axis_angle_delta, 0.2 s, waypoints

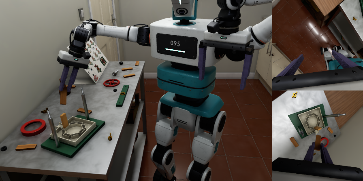R 515 -361 200, 40 -22 -89, 86 -25 45, 25. L 295 265 304, 0 0 -100, 0 -100 0, 128. Base. Camera 991 491 641, -67 -59 -46, -63 77 -7

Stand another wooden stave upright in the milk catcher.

right position: 1.4 5.2 -0.9; rotation: -0.73 0.52 0.45 15.6; gripper: 1.5
left position: 0.0 0.0 0.0; rotation: -1.00 -0.03 -0.09 0.1
base: 0.0 0.0 0.0
